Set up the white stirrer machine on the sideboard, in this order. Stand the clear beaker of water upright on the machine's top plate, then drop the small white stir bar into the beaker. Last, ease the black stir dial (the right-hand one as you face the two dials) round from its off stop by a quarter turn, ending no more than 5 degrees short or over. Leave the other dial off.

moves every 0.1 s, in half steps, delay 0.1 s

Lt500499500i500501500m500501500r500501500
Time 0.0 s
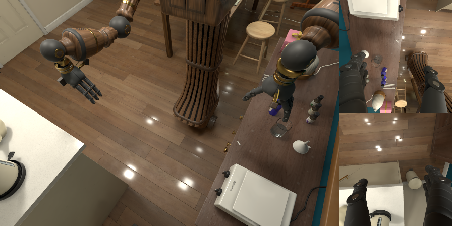C558 R389660383500600500586500449126t500425645i523574647m500574647r477574647e431629453 L578649348500600500414500551126t500576645i523426647m500426647r477426647e635555401

L498508498500492504500t500495500i500505500m500505500r500505500
L495522492501480512500i500505500m500505500r500505500
L495532488501472516500t500495500i500505500m500505500r500505500
R502498500 L497534488501468518500t500496500i500504500m500504500r500504500
L497534490501468518500t500497501i500502500m500502500r500502500
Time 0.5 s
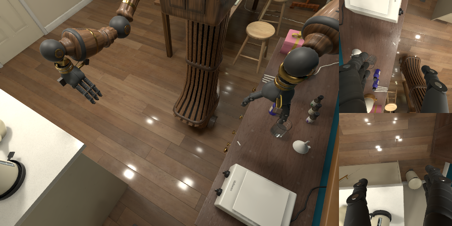C558 R389660383500600500586500449126t500425645i523574647m500574647r477574647e431629453 L577654346491600500407492536120t500570645i523432647m500432647r477432647e636558401

L495534490503468516500t500488503i500506501m500506501r500506501
L497534490503468516500t500498500i500501500m500501500r500501500
L495532490503468516500t500491502i500505501m500505501r500505501
L495534490503468518500t500504498i500498499m500498499r500498499
L497536490503468518500
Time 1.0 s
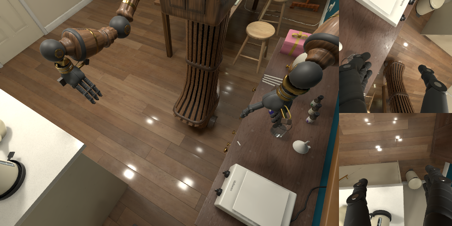C558 R389660383500600500586500449126t500425645i523574647m500574647r477574647e431629453 L575663343476597498403476506107t500562647i523437647m500437647r477437647e639568402

L499536492503468518500
L498534494503470518500
L498536496501470518500
L498536494501470518500e518552521
L496534494503468518500e512542519
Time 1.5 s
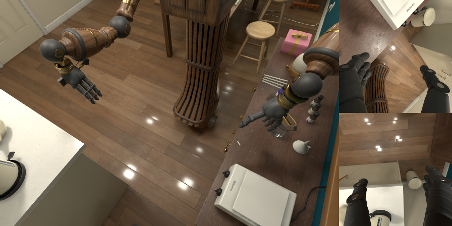C558 R389660383500600500586500449126t500425645i523574647m500574647r477574647e431629453 L574674341460591492412459477115t500567645i523434646m500434646r477434646e644580406

L498534496503470518500e507526512
L498536496502470520500e502506504
L502534498500470520500e502506506
L502532498499470518500e507518512
L504532500499470518500
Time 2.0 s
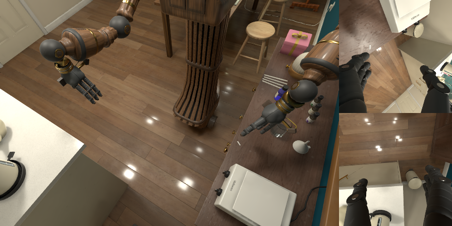C558 R389660383500600500586500449126t500425645i523574647m500574647r477574647e431629453 L574683339448583480431446453115t500567645i523434646m500434646r477434646e645586409

L504532502500470520500
L506530500498468520500
L508528501495468518500
L508522503495470516500
L510518505497470516500
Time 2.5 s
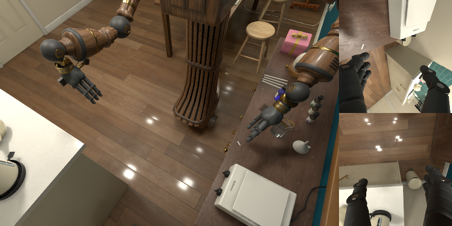C558 R390660383500600500586500449126t500425645i523574647m500574647r477574647e431629453 L575691339443573462458434437115t500567645i523434646m500434646r477434646e648595415

L510516503499468518500
L512514503497468518500
L514512505497468516500
L515508507499468516500
L515506507499468518500
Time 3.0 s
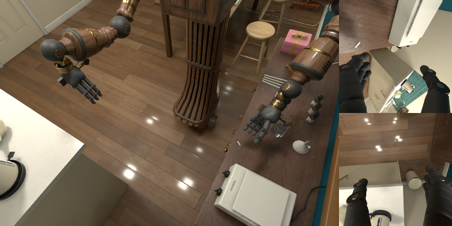C558 R390660383500600500586500449126t500425645i523574647m500574647r477574647e431629453 L579695339446563444490429430115t500567645i523434646m500434646r477434646e650601422

L517502507499468518500
L517502509499468516500
L517500509499468516500
L519500511501468516500
L519500513501470516500
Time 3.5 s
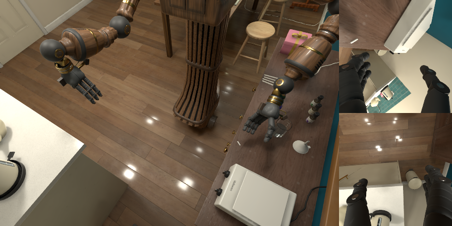C558 R390660383500600500586500449126t500425645i523574647m500574647r477574647e431629453 L583696341456554429523430432115t500567645i523434646m500434646r477434646e652605427

L519498513501468516500
L519498513501468518500
L521496514501468518500
L521496516501468516500
L521498518501468516500
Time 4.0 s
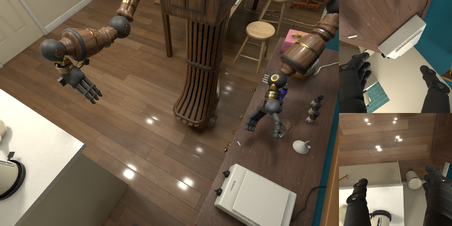C558 R390660383500600500586500449126t500425645i523574647m500574647r477574647e431629453 L589695344471550418553437443115t500567645i523434646m500434646r477434646e653606432

L523498518501468516500
L525496518503468516500
L527498518503468516500
L527500518503468514500
L527500518503466514500
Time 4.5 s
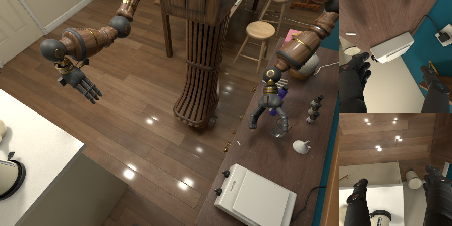C558 R389660383500600500586500449126t500425645i523574647m500574647r477574647e431629453 L597695349490549413577448462115t500567645i523434646m500434646r477434646e654608436

L529500518501466514500
L529500518501466516500
L529500518503468516500
L529502518503468514500
L529504516503466514500
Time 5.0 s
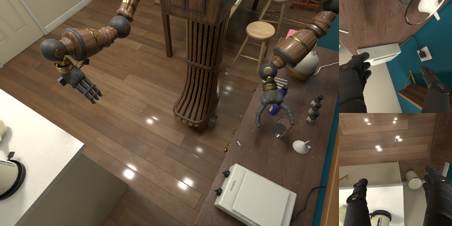C558 R390660383500600500586500449126t500425645i523574647m500574647r477574647e431629453 L605695354510551415591461487115t500567645i523434646m500434646r477434646e654609439

L529504516503466514500
L529504516501468514500
L527506514501468514500
L525506512501466514500
L525506512501466514500
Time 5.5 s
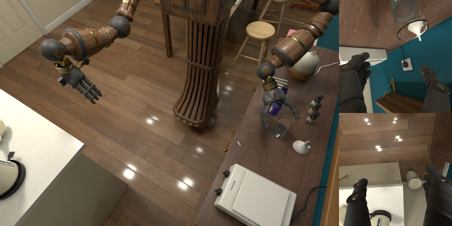C558 R390660383500600500586500449126t500425645i523574647m500574647r477574647e431629453 L613697358529555422595474516115t500567645i523434646m500434646r477434646e654612441

L523506510501468516500
L521508508501468516500
L519508507501468514500
L517508507501468516500
L515506509501468516500
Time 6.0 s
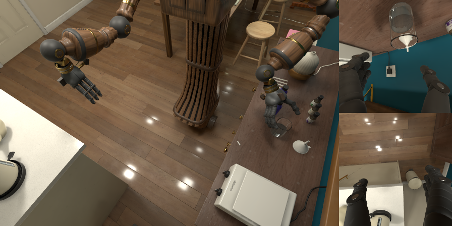C558 R390660383500600500586500449126t500425645i523574647m500574647r477574647e431629453 L619699361543561434588487545115t500567645i523434646m500434646r477434646e652615441

L513506509501466514500
L513508511501466514500
L511508513501466514500
L509508513501468514500
L505506510501476510500
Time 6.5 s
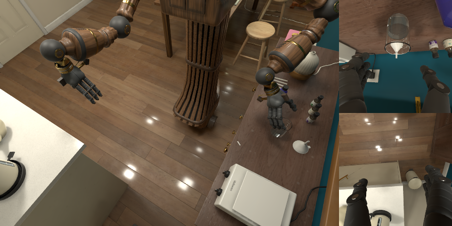C558 R389660383500600500586500449126t500425645i523574647m500574647r477574647e431629453 L623702364552569450570498571115t500567645i523434646m500434646r477434646e651618440

hold
L500498502500498502500
L500498502
Lt500499500i500501500m500501500r500501500
L502510498t500489500i500510500m500510500r500510500
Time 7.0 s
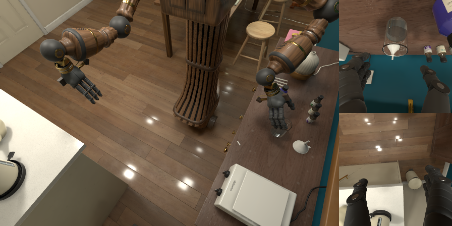C558 R389660383500600500586500449126t500425645i523574647m500574647r477574647e431629453 L623702365554571454565500576115t500567645i523434646m500434646r477434646e650618439

L507528491t500495501i500502501m500502501r500502501
L511546489t500490501i500504501m500504501r500504501
L511556491t500497500i500505500m500505500r500505500
L508556493t500495499i500504499m500504499r500504499
L504550496t500500499i500503499m500503499r500503499
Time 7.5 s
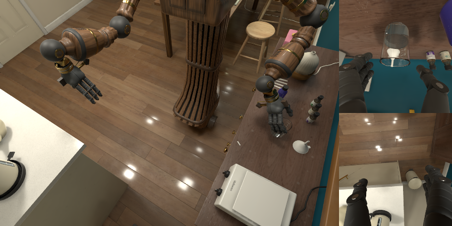C558 R390660383500600500586500449126t500425645i523574647m500574647r477574647e431629453 L626713363554571454565500576098t500558646i523442647m500442647r477442647e645630446

L502540500t500500499i500503500m500503500r500503500
L500530500t500499500
L500520500i500501500m500501500r500501500
Lt500493501i500505500m500505500r500505500
Lt500498500i500501500m500501500r500501500
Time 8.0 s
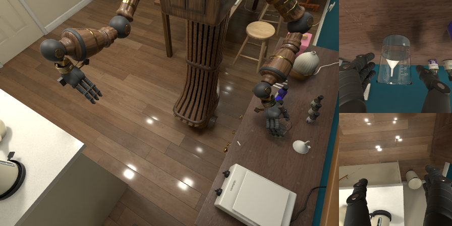C558 R389660383500600500586500449126t500425645i523574647m500574647r477574647e431629453 L626722363554571454565500576093t500557645i523446647m500446647r477446647e638641452

Lt500494500i500504500m500504500r500504500
Lt500502499i500502500m500502500r500502500
Lt500485500i500512500m500512500r500512500
Lt500482500i500512500m500512500r500512500
Lt500482500i500512500m500512500r500512500
Lt500484499i500510500m500510500r500510500
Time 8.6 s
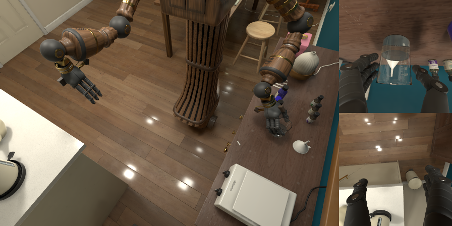C558 R389660383500600500586500449126t500425645i523574647m500574647r477574647e431629453 L626722363554571454565500576070t500545645i523456647m500456647r477456647e638641452

Lt500483498i500510500m500510500r500509500
Lt500482497i500510499m500511499r500509500
Lt500481497r500510499
Lt500481497r500509499
hold
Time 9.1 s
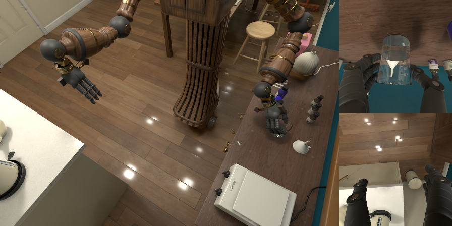C558 R389660383500600500586500449126t500425645i523574647m500574647r477574647e431629453 L626722363554571454565500576063t500540646i523460647m500459647r477463647e638641452

hold
L498484500
L498468498
L493452488
L486442477500502500500
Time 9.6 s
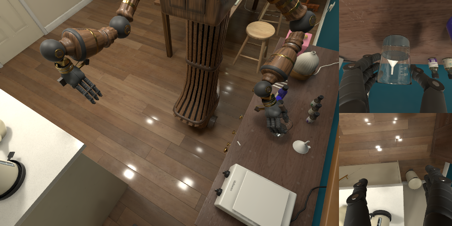C558 R390660383500600500586500449126t500425645i523574647m500574647r477574647e431629453 L626719362554571454565500576063t500539646i523460647m500459647r477463647e640638450

L477442458500506500500
L467446440500508500500
L458448427500512500500
L456450421500516498500
L456452421500516500500
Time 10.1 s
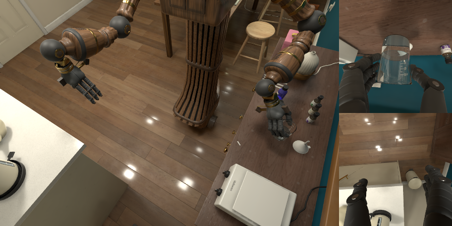C558 R390660383500600500586500449126t500425645i523574647m500574647r477574647e431629453 L618704349550571451570500572063t500539646i523460647m500459647r477463647e642633439

L456452421498516500500
L456456419498518500500
L453462417500518500500
L451466415500516500500
L451470415498516500500
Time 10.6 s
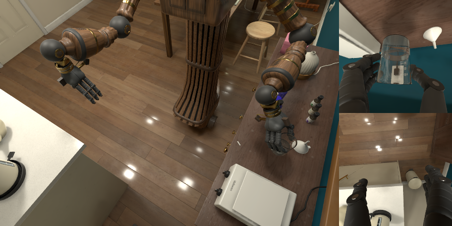C558 R390660383500600500586500449126t500425645i523574647m500574647r477574647e431629453 L606692327542571444580500560063t500539646i523460647m500459647r477463647e631641429

L451476414498516500500
L451482414500518500500
L451488415500518500500
L453492417498516500500
L456496423498514500500
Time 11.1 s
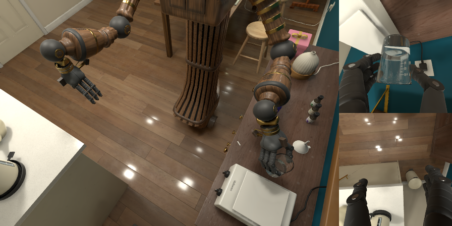C558 R390660383500600500586500449126t500425645i523574647m500574647r477574647e431629453 L592687302533571438589499546063t500539646i523460647m500459647r477463647e611649416

L460498429498514500500
L465500437498512500500
L470502446500510500500
L474506454500506500500
L479510462498504500500
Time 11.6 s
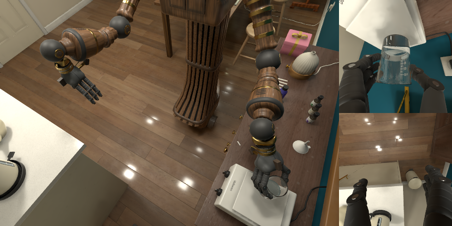C558 R389660383500600500586500449126t500425645i523574647m500574647r477574647e431629453 L581687283525571434593500536063t500539646i523460647m500459647r477463647e593648403

L484518475
L493520488500502500500
L498512498
L500502500
L500498502
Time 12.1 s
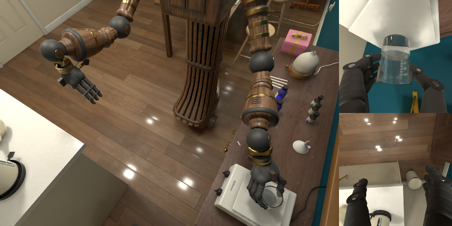C558 R389660383500600500586500449126t500425645i523574647m500574647r477574647e431629453 L578692276524571433594499533063t500539646i523460647m500459647r477463647e585646398

hold
hold
hold
hold
L502496502
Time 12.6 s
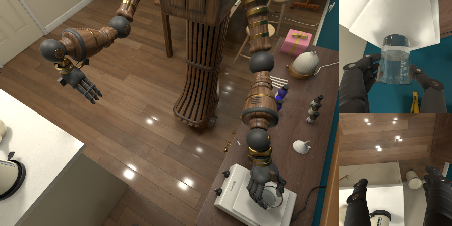C558 R389660383500600500586500449126t500425645i523574647m500574647r477574647e431629453 L578692276524571433594500533063t500539646i523460647m500459647r477463647e585646398

hold
L500496502
hold
hold
L500508502
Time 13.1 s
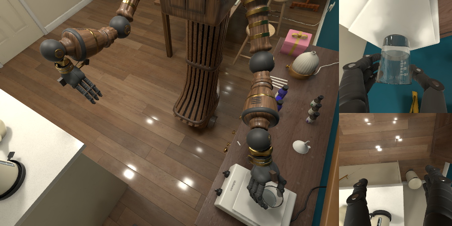C558 R390660383500600500586500449126t500425645i523574647m500574647r477574647e431629453 L578692276524571433594500533063t500539646i523460647m500459647r477463647e585646398

L500518502
L500518502
L500514500
L500510502
L500506502
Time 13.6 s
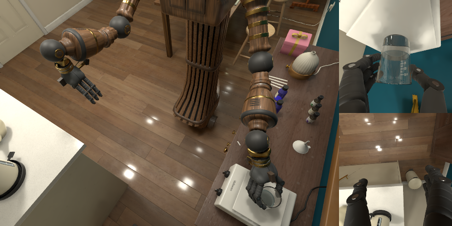C558 R390660383500600500586500449126t500425645i523574647m500574647r477574647e431629453 L578696276524571433594500533063t500539646i523460647m500459647r477463647e584646398

hold
hold
hold
hold
hold
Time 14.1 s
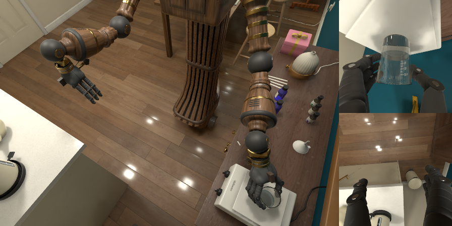C558 R390660383500600500586500449126t500425645i523574647m500574647r477574647e431629453 L578697276524571433594500533063t500540646i523460647m500459647r477463647e584646398

L500500502t500484498i500504500m500508499r500504500
Lt500497503i500493501m500498502r500490502
Lt500517504i500464498m500486503r500458497
Lt500531501i500447488m500473501r500445488
Lt500534497i500450482m500472498r500449481
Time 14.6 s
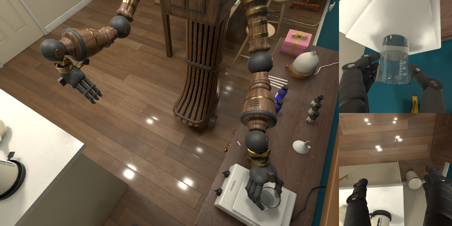C558 R390660383500600500586500449126t500425645i523574647m500574647r477574647e431629453 L578697277524571433594500533070t500541648i523449648m500454649r477450649e584646399

Lt500523496i500475487r500475487
L500500500t500513496i500488491r500487490
R500498502 Li500493495r500494495
Li500495496
L500488502t500493499i500497498m500508500
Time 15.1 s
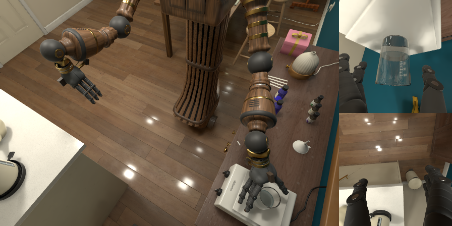C558 R389660383500600500586500449126t500425645i523574647m500574647r477574647e431629453 L578697276524571433594500533126t500574646i523400631m500426647r477400631e584646398

L498472504t500489499m500512499
L497454508t500490499m500511499
L497438514t500491499m500510499
L496434528504500504500t500493500m500512500
L494442553515498507500t500493500m500513500
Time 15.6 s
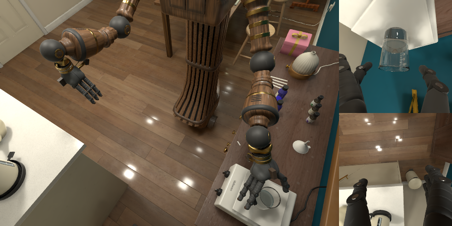C558 R389660383500600500586500449126t500425645i523574647m500574647r477574647e431629453 L577688278524571433594500533105t500563645i523397629m500440646r477397629e587647400

L494466573523498510500t500493500m500513500
L493502585529498512500t500493499m500512494
L493522589531498514500t500493499m500512489
L495524591533496515500t500492499m500513485
L497518594533496515500t500491498m500511489
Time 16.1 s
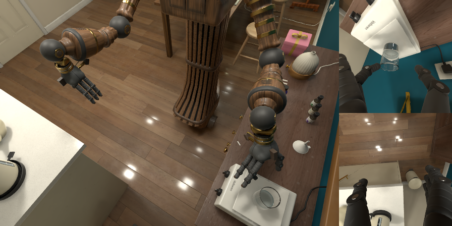C558 R389660383500600500586500449126t500425645i523574647m500574647r477574647e431629453 L575682298517585449594502535075t500553645i523397629m500461641r477397629e599648405

L499512596533498515500t500490495m500511494
L499506594533498513500t500490492m500510499
L499502592533496513500t500490489m500510500
L499500586531496514500t500488488m500505500
L500498578529498514500t500490492m500504500
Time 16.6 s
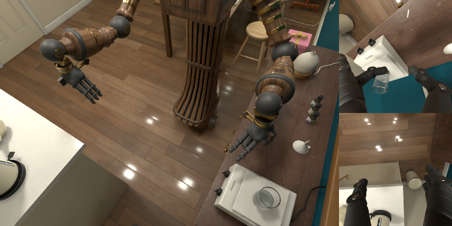C558 R390660383500600500586500449126t500425645i523574647m500574647r477574647e431629453 L574685324506597477593503538043t500539637i523397629m500477631r477397629e613645411

L499496570525498512500t500492496
L501496562521498508500t500494499
L500496552515498507500t500495500
L499496542508498503500t500497500m500501499
L500496530504500502500t500495499i500501501m500506497r500501501
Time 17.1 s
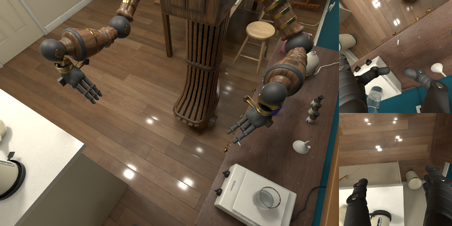C558 R390660383500600500586500449126t500425645i523574647m500574647r477574647e431629453 L574685343498600497592504540028t500526629i523397629m500481631r477397629e624638414

L499498514t500497500i500501500m500501500r500500499
Lt500497499m500503499r500501500
L500500500t500493497i500502502m500508496r500502502
Lt500497500i500498498m500498501r500498498
R500502500 L500502500r500497497
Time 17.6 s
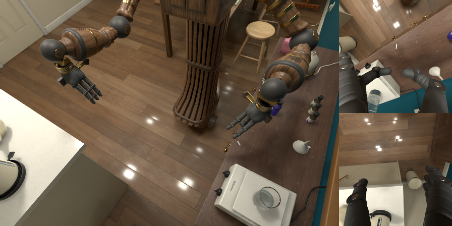C558 R389660383500600500586500449126t500425645i523574647m500574647r477574647e431629453 L574684347497600498592504540018t500522628i523401633m500486629r477401633e627636415

R500510502e500512500 L500510500i500496496r500496496e498512500
R500522502e500526500 L500522500m500497501e500524500
R500534500e500536500 L500534500e502534500
R500544498e500542500 L500542500e500542500
R500552500e502546502 L500552500e496548502
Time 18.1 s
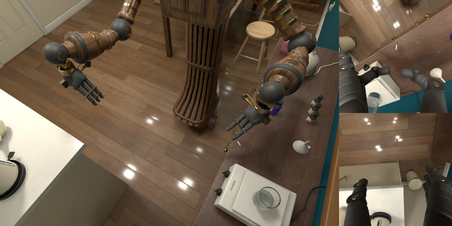C558 R389665383500600500586500449126t500425645i523574647m500574647r477574647e431634453 L574689347497600498592504540020t500520629i523401633m500482631r477402633e627641415

R500550502e502544502 L500550500e496546502
R500540502e500540500 L500540502e500540500
R500536502e500540500 L500536502e502538500
R500536500e500540500 L500538500e500540500
R500540500e500540500 L500540500e500540500
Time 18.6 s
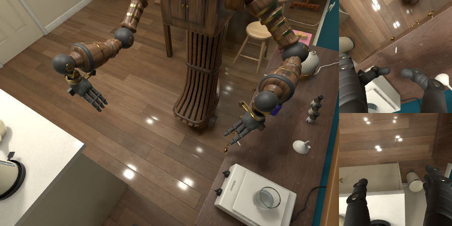C558 R389678383500600500586500449126t500425645i523574647m500574647r477574647e431646454 L574702347497600498592504540020t500520629i523401633m500482631r477402633e627653416

R500540500e500540500 L500540500e500540500
R500540500e500540500 L500540500e500540500
R500540500e500540500 L500538500e500540500
R502538502e500540500 L500538502e502538500
R502536502e500540500 L500536502e502538500
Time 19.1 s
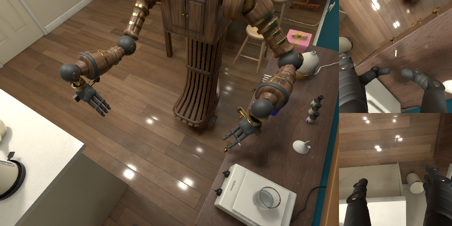C558 R389689383500600500586500449126t500425645i523574647m500574647r477574647e431657454 L574713347497600498592504540020t500520629i523401633m500482631r477402633e627664416

R500538500e500540500 L500538500e500540500
R500538500e500540500 L500540500e500540500
R500538500e500540500 L500538500e500538500
R500532500e500536498 L500530500e504534498
R500520500e498530498 L500518500e506526496
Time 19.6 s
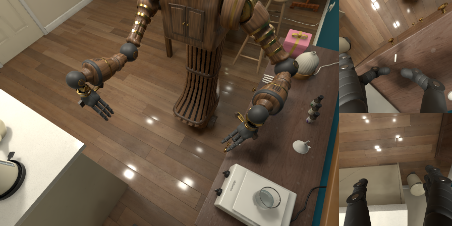C558 R390700383500600500586500449126t500425645i523574647m500574647r477574647e431668454 L574724347497600498592504540020t500520629i523401633m500482631r477402633e627675416

hold
hold
R500498502 L500500502
hold
hold
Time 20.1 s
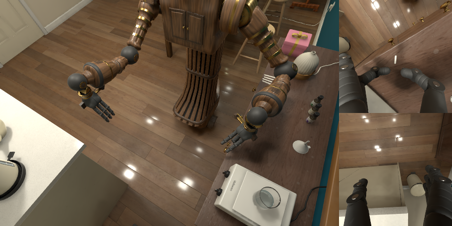C558 R390702383500600500586500449126t500425645i523574647m500574647r477574647e431672453 L574726347497600498592504540020t500520629i523401633m500482631r477402633e627678415

L500518502
L498534504
L498540504
L498538502
L500530500
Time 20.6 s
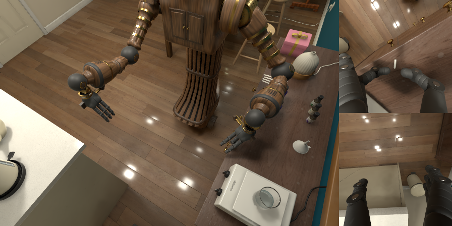C558 R390702383500600500586500449126t500425645i523574647m500574647r477574647e431672453 L573733347497600499592504540020t500520629i523401633m500482631r477402633e625682417

L500522500
L500516502
L500512502
L500506500
hold
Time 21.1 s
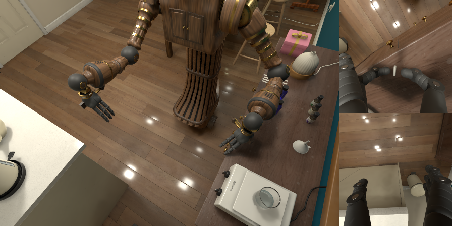C558 R389702383500600500586500449126t500425645i523574647m500574647r477574647e431672453 L573738348497600499592503540020t500520628i523401633m500482631r477402633e623685419

hold
L500506500t500501501
L500508500
L500508500
Lt500501502
hold
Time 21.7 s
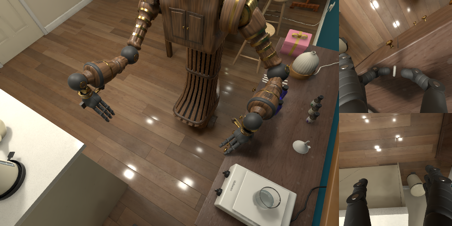C558 R389702383500600500586500449126t500425645i523574647m500574647r477574647e431672453 L573739348497600498592503540020t500520628i523401633m500482630r477402633e623686419

Lt500501503
Lt500497502m500503501
Lt500496502m500504501
Lt500496501m500505500
Lt500497501m500505500
Lt500497501m500505500
Lm500504500
Lt500498501m500504500
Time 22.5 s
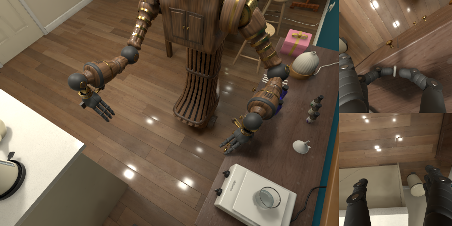C558 R389702383500600500586500449126t500425645i523574647m500574647r477574647e431672453 L573739348497600498592503540010t500516628i523401633m500488630r477402633e623686419

Lt500497501m500504500
Lm500504501
Lt500497501m500504501
Lt500501500i500497497m500501499r500496497
Lt500499499i500500499m500503497r500499500
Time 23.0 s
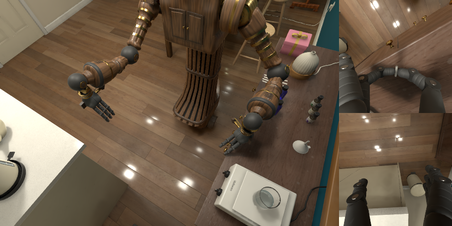C558 R389702383500600500586500449126t500425645i523574647m500574647r477574647e431672453 L573739347497600498592503540003t500513628i523401633m500492630r477402633e623686419

Li500503502r500503502
Li500504503m500504499r500506505
Lt500498501i500502502r500506504
L500500500
L500494500i500499499r500504503
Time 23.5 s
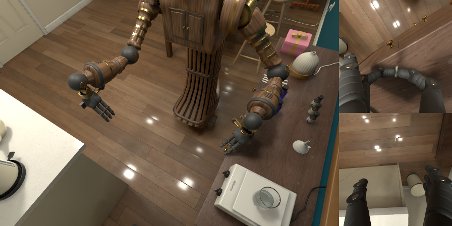C558 R389702383500600500586500449126t500425645i523574647m500574647r477574647e431672453 L573739347497600498592504540002t500513627i523409639m500493629r477405635e623686419

L502488500r500507504
L502482500i500502501m500504498r500507504
L500478500t500497499i500504502r500504503
L498476500i500504503m500504498r500505503
L500484500i500505503
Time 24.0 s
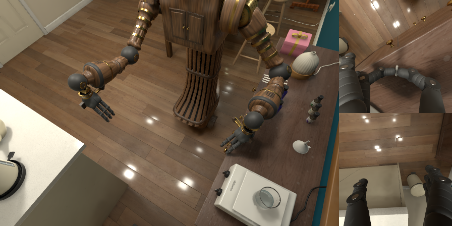C558 R390702383500600500586500449126t500425645i523574647m500574647r477574647e431672453 L573735347497600498592504540001t500513628i523410639m500493630r477412640e624684418

Lm500505498r500501500
L500500502i500501500r500501500
Li500501500r500502501
Li500502501
hold
